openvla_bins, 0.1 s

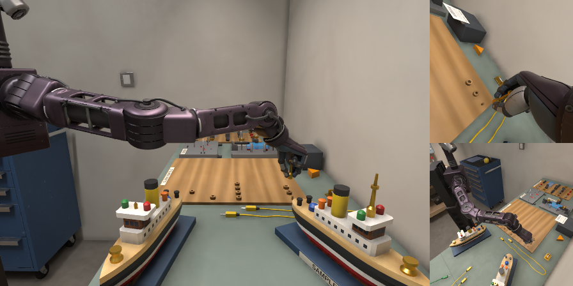R 208 83 694, 6 96 27, 95 -14 29, 5, tips 14 30 104, 20 49 105, 6 47 105, -8 33 50, -18 33 45. Base. Camera 357, -1 -97 -26

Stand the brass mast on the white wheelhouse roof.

122 124 123 128 117 125 0 128 128 128 128 128 128 128 128 128 128 128 128 128 128 128 128 128 128
